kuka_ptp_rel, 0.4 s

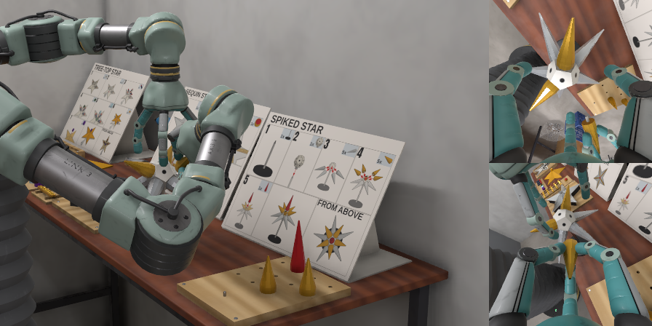R joints 35 54 -17 113 -105 86 -92, 482 -213 224, 28 79 -55, 37 -62 -69, 18, tips 0 -17 146, 15 8 146, -15 9 146. L joints 98 -5 -90 65 -120 113 19, 523 -102 218, 0 0 -100, 97 -25 0, 119, tips 0 65 147, 63 -36 147, -56 -32 147. Torso joints 382. Base. Camera -465 -1342 595, 68 69 -25, 72 -70 0

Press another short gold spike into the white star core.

R: PTP_REL {A1 -1.22, A2 -4.93, A3 -1.39, A4 0.54, A5 -2.05, A6 -3.83, A7 1.40}
R: GRIP(17.6)
L: PTP_REL {A1 -0.98, A2 5.05, A3 -0.66, A4 -1.25, A5 -0.93, A6 -0.14, A7 -6.30}
L: GRIP(115.1)
L: SET_index({index_x -4.3, index_y 1.9, index_z 0.1})
